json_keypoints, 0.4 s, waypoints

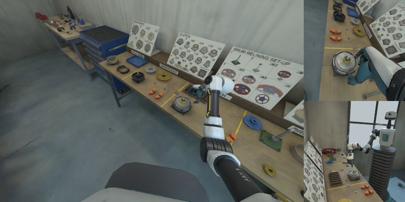R 604 -181 136, -9 20 -98, 91 40 0, 42, tips 15 9 119, 15 88 123, 7 44 74, -10 40 66, -22 39 59. Base. Camera 72 9 678, 65 10 -75, 15 -99 0
{"arm": {"points": [614.7, -205.8, 252.9, 575.8, -193.9, 135.9, 632.4, -168.9, 136.0], "thumb": [15.0, 8.9, 118.6], "index": [15.1, 87.7, 123.2], "middle": [6.6, 43.9, 73.8], "ring": [-10.0, 40.2, 65.7], "little": [-21.6, 39.1, 59.4]}, "base": [0.0, 0.0, 0.000]}

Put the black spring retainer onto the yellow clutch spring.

{"arm": {"points": [523.1, -306.0, 214.9, 490.1, -306.1, 95.5, 548.3, -286.4, 95.2], "thumb": [15.1, 8.8, 116.9], "index": [15.1, 85.9, 118.4], "middle": [5.6, 43.8, 74.2], "ring": [-10.0, 40.1, 66.1], "little": [-21.4, 39.1, 59.5]}}
